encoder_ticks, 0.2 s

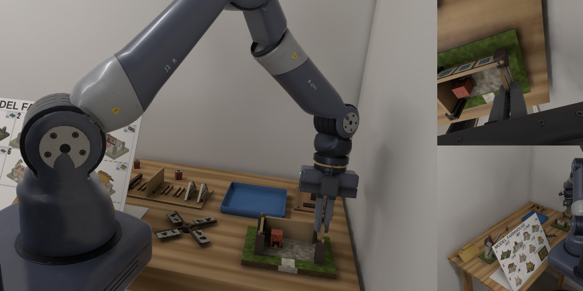R joints 49 53 78 -9 54 128, 361 -387 901, -15 -2 -99, 16 -99 0, 5. Torso joints 565. Base. Camera -396 -392 1305, 90 29 -32, 32 -94 6
2604,2649,2935,1946,2665,3500,5,565,0,0,2048

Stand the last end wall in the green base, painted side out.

2597,2678,2928,1931,2651,3519,0,565,0,0,2048
